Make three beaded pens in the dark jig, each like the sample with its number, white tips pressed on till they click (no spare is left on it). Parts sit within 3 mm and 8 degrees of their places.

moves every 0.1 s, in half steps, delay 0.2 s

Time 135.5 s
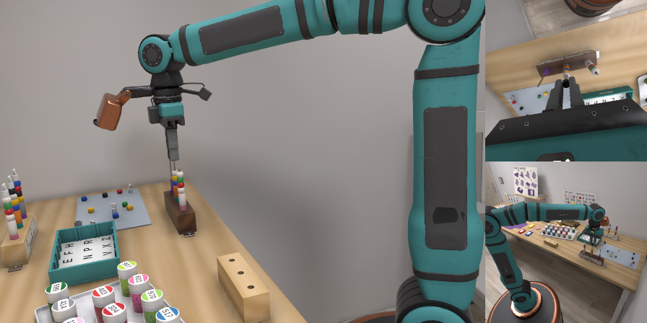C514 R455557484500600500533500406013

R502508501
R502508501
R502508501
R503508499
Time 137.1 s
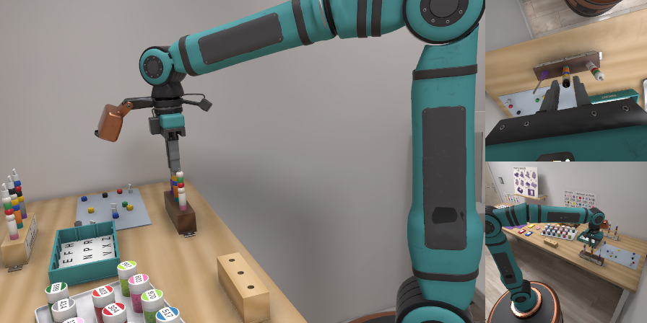C514 R455563484500600500533500406027

R496470499500502500500
R477470492500508500500
R452484486500516500500
R425508478500530500500
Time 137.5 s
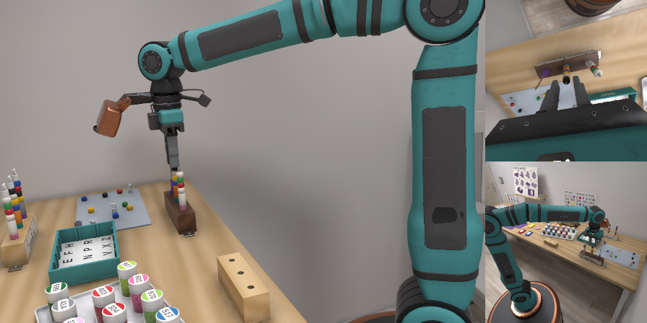C514 R453559484500600500531500405027

R410532473500546500500
R402548471500558500500
R399552471500564502500
R399554471500566502500
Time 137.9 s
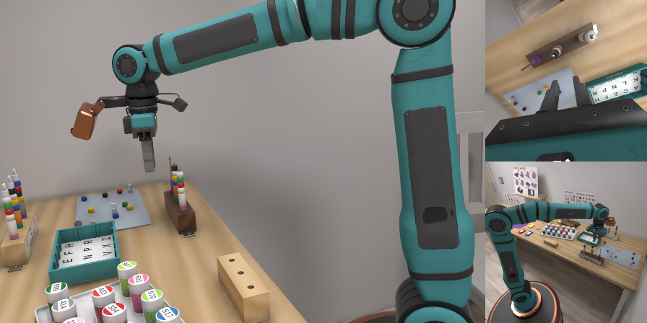C514 R437564479501600500505500400027

R400554470500564502500
R401554470500560502500
R404550471501554502500
R415544476501540502500
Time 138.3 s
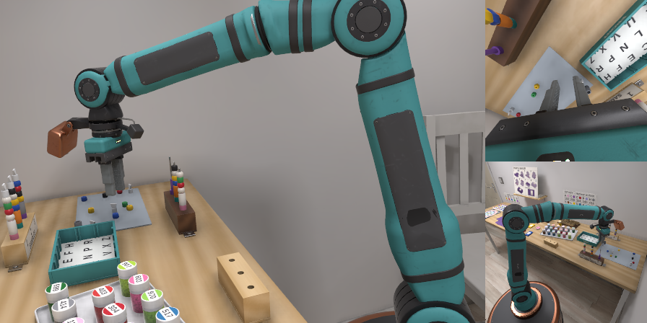C514 R417575474500600500463500407027

R429538480500524500500
R450526486
R468516490
R486506493
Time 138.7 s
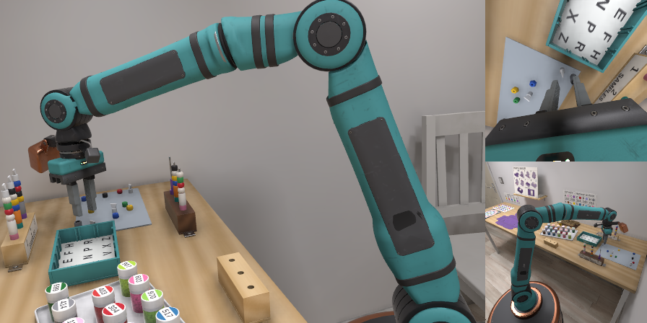C514 R403583470501600500446501416027

hold
hold
hold
hold
R501504502
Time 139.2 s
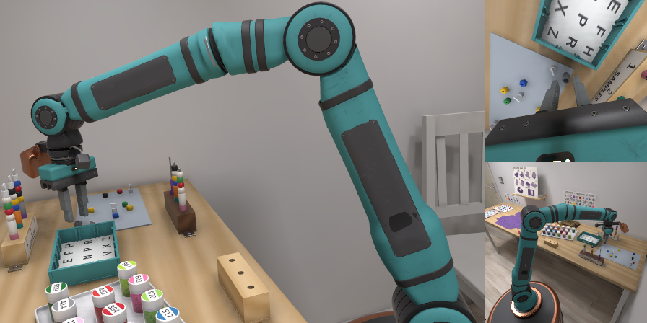C514 R401584469500600500446500416027

R501514502
R503524501
R502528499
R502524499
R502516499
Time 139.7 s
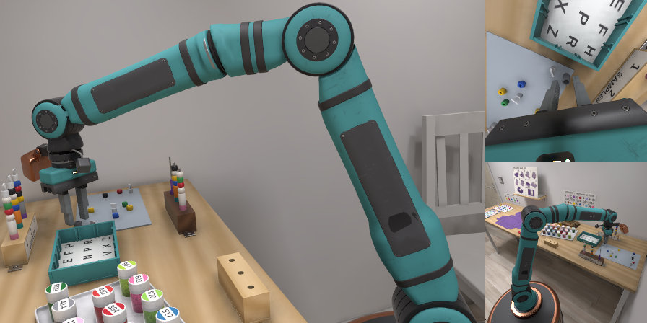C514 R401588469500600500446500416027

R503506501
hold
hold
R502498499499500503483
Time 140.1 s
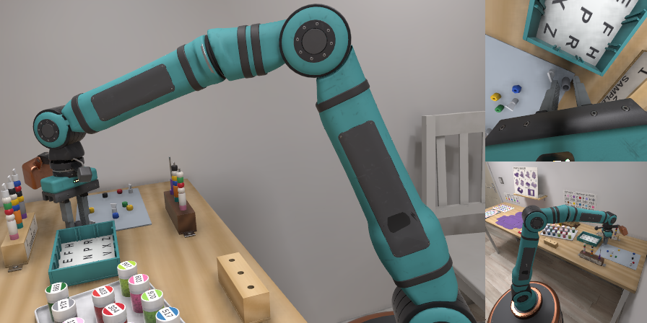C514 R401591469500600500446500416027

hold
R504496500500500500500
hold
hold
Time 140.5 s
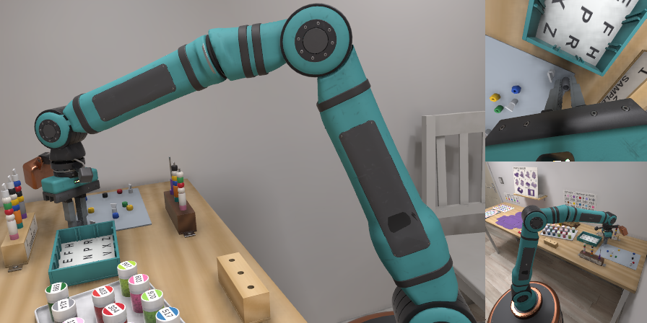C514 R401591469499600500446500416015

hold
R502482499
R503464501
R510434505500490500500
R521414510500480500500
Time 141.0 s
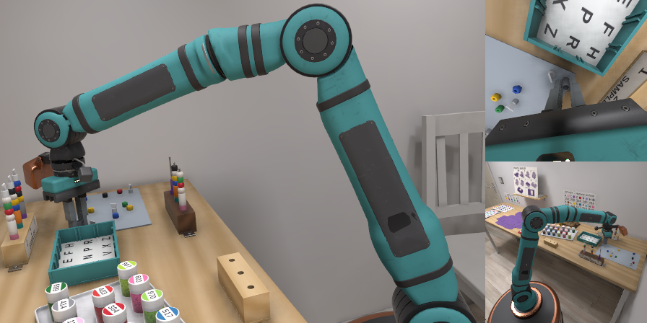C514 R401589469500600500446500416015

R539400521500468500500
R556402530500460500500
R571410541500454500500
R582424549500450500500
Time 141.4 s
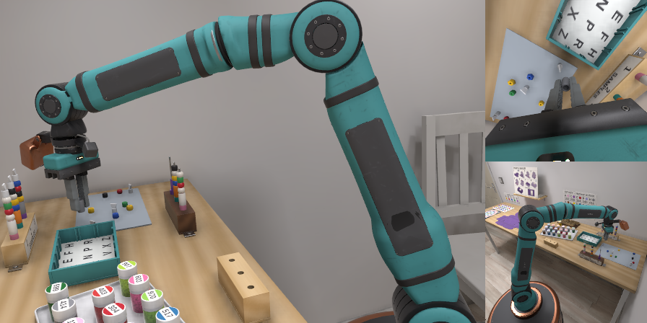C514 R405574472500600500459500409015

R590438553500450500500
R596446554500450500500
R598450555500450500500
R599452555500450500500
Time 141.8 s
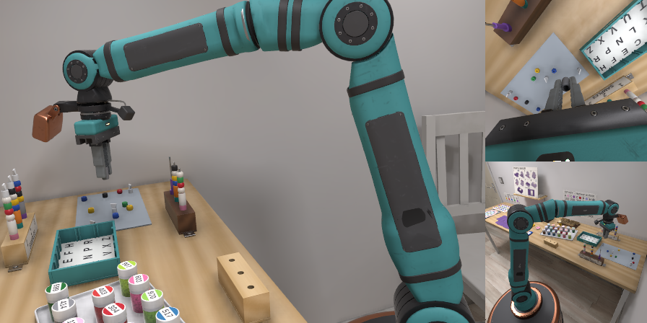C514 R421560481500600500491500400015

R598454557500454500500
R594462555502460500500
R582482548502472498500
R567504536501484498500
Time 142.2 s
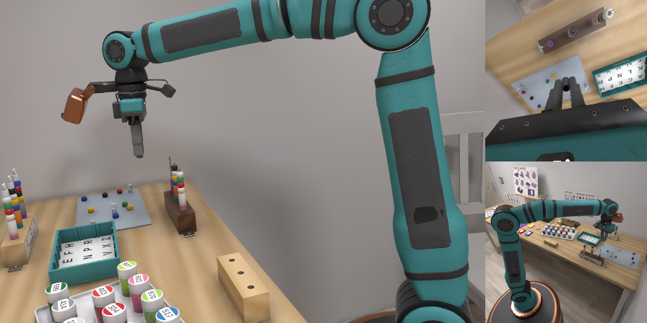C514 R439552492499600499523500403015

R543520524
R522522511500498500500
R508516503
hold
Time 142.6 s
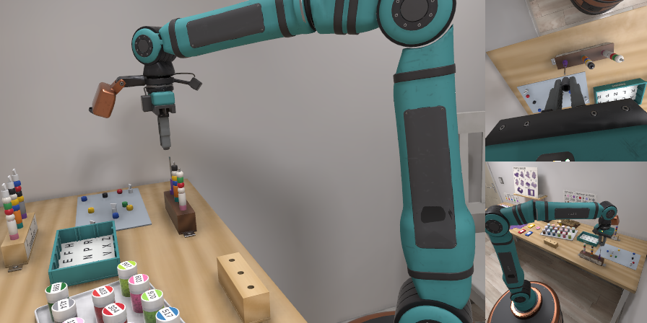C514 R450553498500600500532500405015

hold
hold
hold
hold
hold
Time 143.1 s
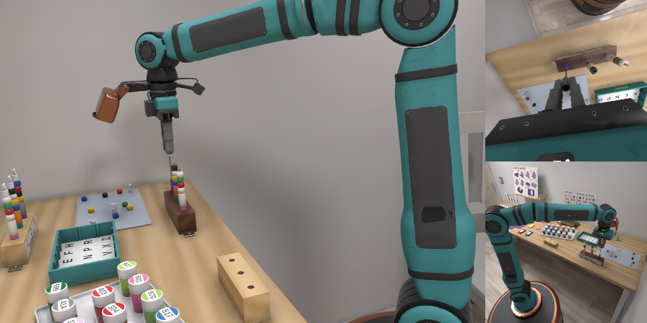C514 R450555498500600500532500405015

R502508501
R502522501
R502534501
R503540499
R503540499
R503538499
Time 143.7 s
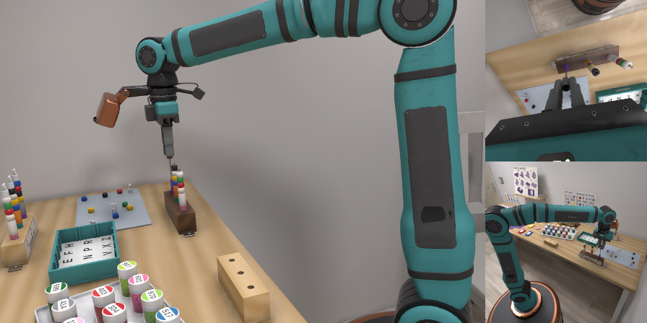C514 R450559499500600500532500405015

R502532501
R502528501
R502522501
R503520499
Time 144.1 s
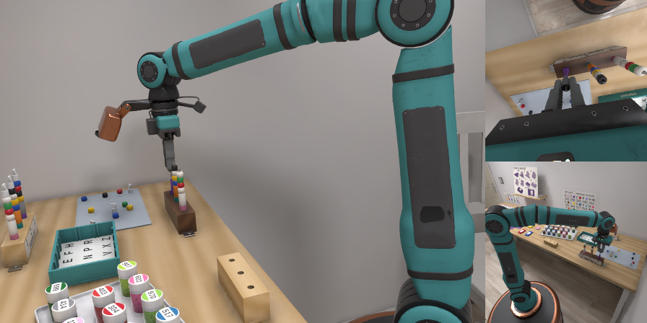C514 R450567498500600500532500405015

R503514499
R503508499
hold
R503500499
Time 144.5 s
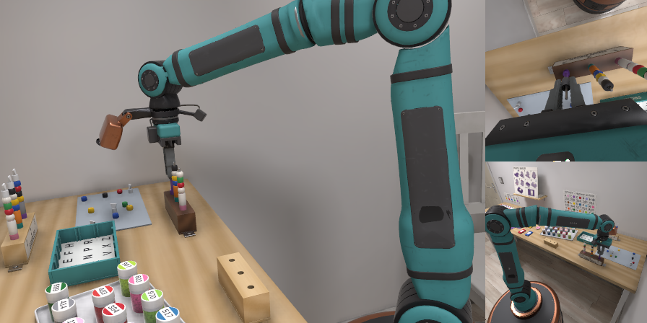C514 R450571498500600500532500405015

hold
hold
hold
R504506501
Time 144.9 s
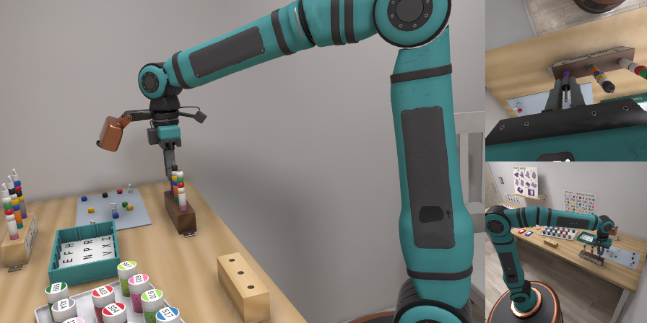C514 R450572498500600500532500405015

R504516501
R502522501
R503522499
R503518499
R503512499
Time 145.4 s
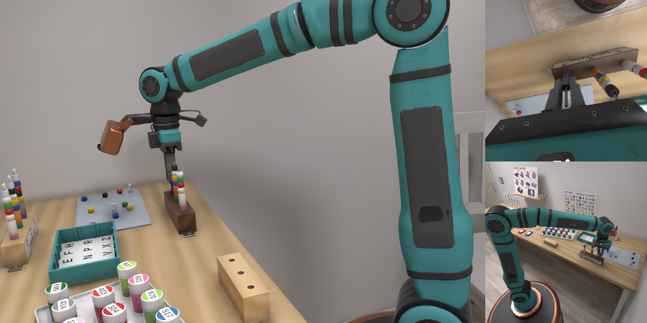C514 R450575498500600500532500405015

R502506501
R502502501500500500512
hold
hold
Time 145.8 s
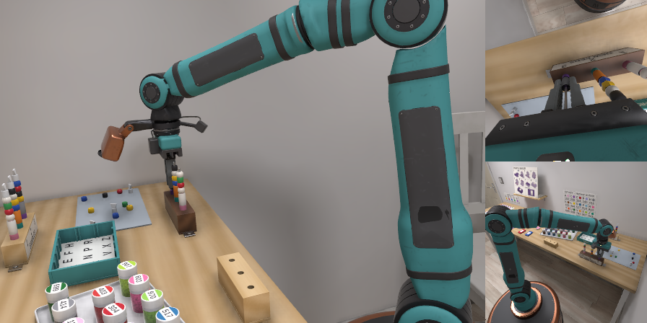C514 R450578498500600500532500405015

hold
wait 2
R503482499
R503462499
R503430499
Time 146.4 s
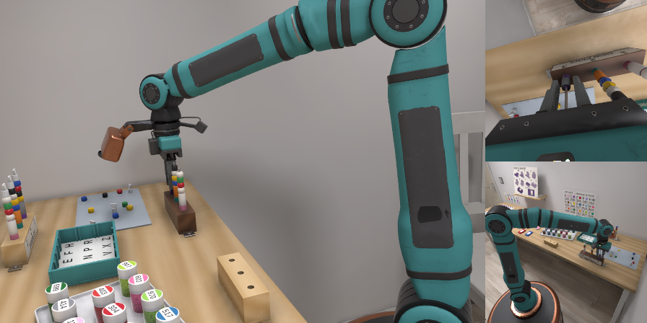C514 R450577499500600500532500405027

R502406501
R498392499500502500500
R489394501500506500500
R468418502500512500500
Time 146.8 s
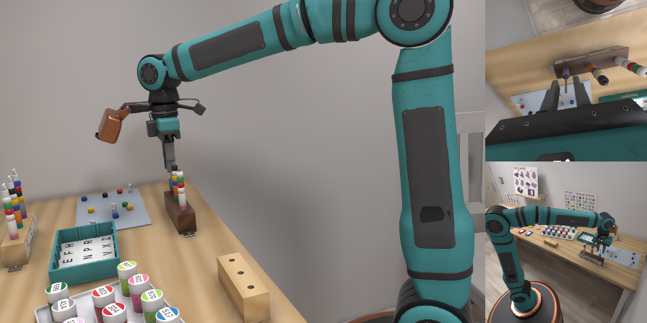C514 R450562498500600500532500405027

R446450504500518500500
R422498504500524500500
R408534504500528500500
R403560505500532500500
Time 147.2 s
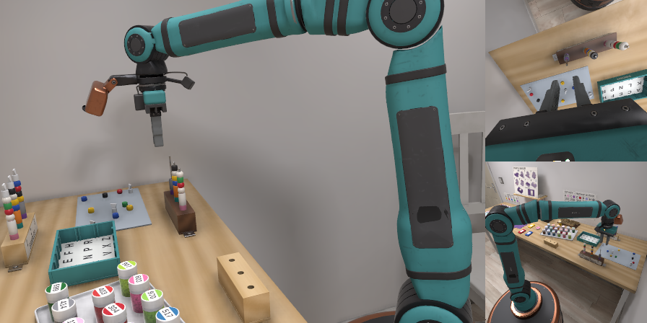C514 R440551499500600500522500402027

R404570504500534500500
R407574505500536500500
R408574505500534500500
R406572504500532502500
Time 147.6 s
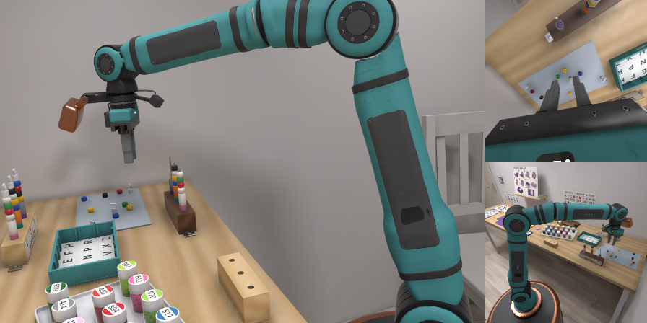C514 R422564500501600500500500400027

R410570503500528502500
R420562505500522502500
R434552503500512502500
R451536501500506502500
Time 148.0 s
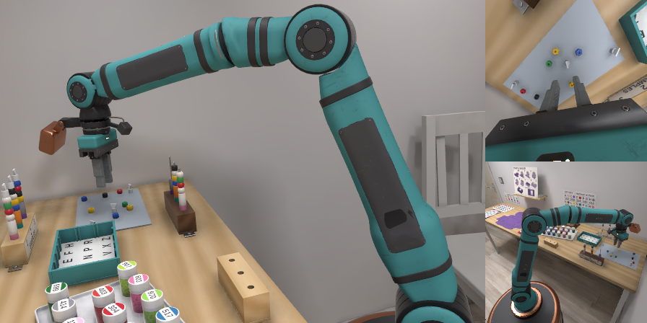C514 R404578501501600500481500402027

R469522500
R486510501
hold
hold
